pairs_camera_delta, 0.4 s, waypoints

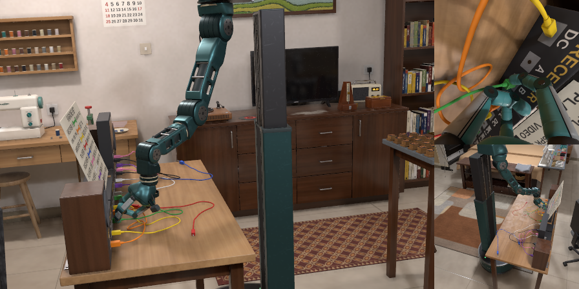R -316 246 1604, -65 76 7, -75 -61 -26, 23, tips 0 30 106, 12 7 149, -13 7 149. Base. Camera 628, -5 -97 -23

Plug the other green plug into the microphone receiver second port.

position x=+6 y=+0 z=+1 rotation rx=+0.2 ry=-0.3 rz=+0.4 grip=-14 thumb thumb_x=+0 thumb_y=+0 thumb_z=-1 index index_x=-17 index_y=-9 index_z=-10 middle middle_x=+18 middle_y=-10 middle_z=-10 | base forward=+0 left=+0 turn_left=-0.1
